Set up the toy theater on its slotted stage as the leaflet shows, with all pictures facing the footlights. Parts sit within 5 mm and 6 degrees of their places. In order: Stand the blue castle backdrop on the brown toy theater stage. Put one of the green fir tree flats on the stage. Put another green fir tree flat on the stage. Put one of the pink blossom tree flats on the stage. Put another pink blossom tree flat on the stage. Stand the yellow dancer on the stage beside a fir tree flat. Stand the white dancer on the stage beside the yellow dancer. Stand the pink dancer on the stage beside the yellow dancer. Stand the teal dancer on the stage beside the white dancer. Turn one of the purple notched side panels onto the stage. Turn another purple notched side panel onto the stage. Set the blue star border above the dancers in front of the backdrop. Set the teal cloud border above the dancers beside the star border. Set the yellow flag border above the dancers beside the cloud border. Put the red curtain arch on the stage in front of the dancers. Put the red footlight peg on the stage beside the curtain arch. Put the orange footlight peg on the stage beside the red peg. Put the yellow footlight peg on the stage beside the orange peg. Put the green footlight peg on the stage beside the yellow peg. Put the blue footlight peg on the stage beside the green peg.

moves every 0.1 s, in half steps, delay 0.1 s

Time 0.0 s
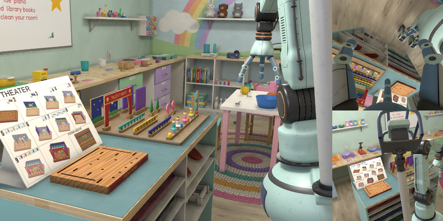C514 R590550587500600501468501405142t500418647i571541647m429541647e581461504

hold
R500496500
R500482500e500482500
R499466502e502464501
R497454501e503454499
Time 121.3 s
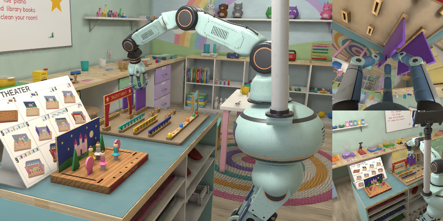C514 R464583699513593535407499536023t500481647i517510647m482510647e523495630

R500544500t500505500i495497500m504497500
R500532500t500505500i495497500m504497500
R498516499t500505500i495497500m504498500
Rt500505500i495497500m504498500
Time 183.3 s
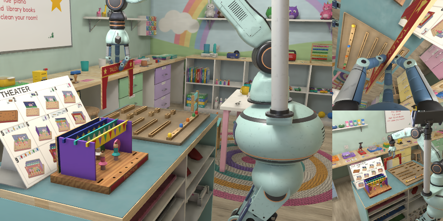C514 R450542593499600502407498536001t500489646i506505645m496505646e534459588

R514472399501500498500
R514472397
R514474399
R512474398
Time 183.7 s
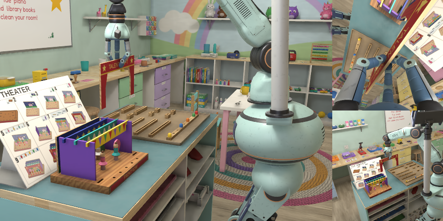C514 R453536570500600503407499536001t500489646i506505645m496505646e537456579

R514472397
R514472397
R514474399
R512478398
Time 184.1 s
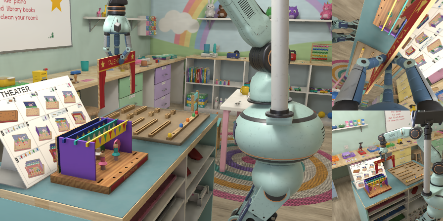C514 R456530548500600503407499536001t500489646i506505645m496505646e539455571

R512484396
R515492395
R514508397
R511528404500498500500
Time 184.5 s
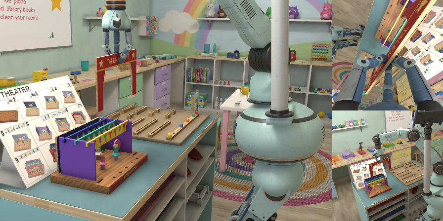C514 R459528525500600502407499536001t500489646i506505645m496505646e538458561

R509556425
R508582447
R505596474
R501600494
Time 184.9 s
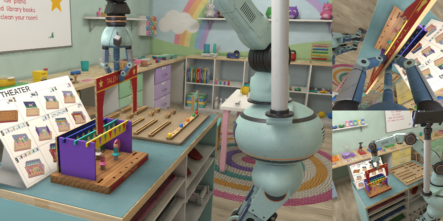C514 R461542510500600503406499535001t500489646i506505645m496505646e535463552

R499598502
R499590502
R500576500
R500564500
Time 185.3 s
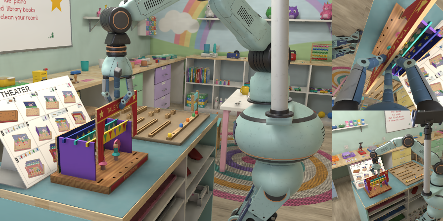C514 R461563510500600503406499535001t500489646i506505645m496505646e531468550

R500550500
R502538501
R500518500
hold
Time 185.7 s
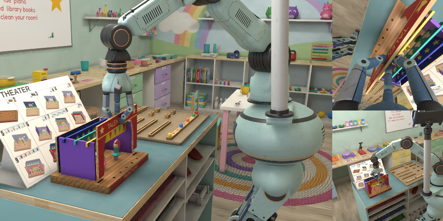C514 R461573510500600503406499535001t500489646i506505645m496505646e528472548

hold
R498508504497502497500
R496516505495504496500
R497514503497502497500
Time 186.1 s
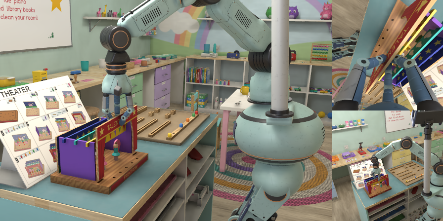C514 R461574510501600501407501536001t500489646i506505645m496505646e527473549

R497508501
R500506500
R500504500
R500502500
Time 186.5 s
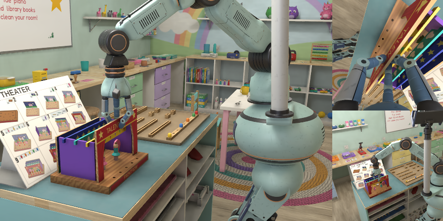C514 R460576510502600500407502536001t500489646i506505645m496505646e526475549

R499502497
R500504500
R501504503497500501500
R502504505
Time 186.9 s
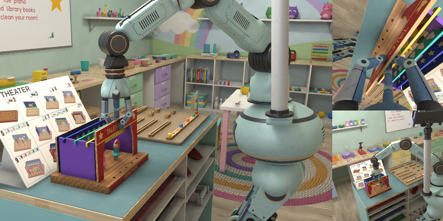C514 R460577510502600500407502536001t500489646i506505645m496505646e526475548

R502506505497500501500
R501508503
R500510500
R500512500
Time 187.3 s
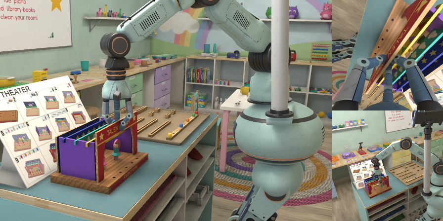C514 R460579511502600499407502536001t500489646i506505645m496505646e526474549

R500512500
R502508501
R502506501
hold
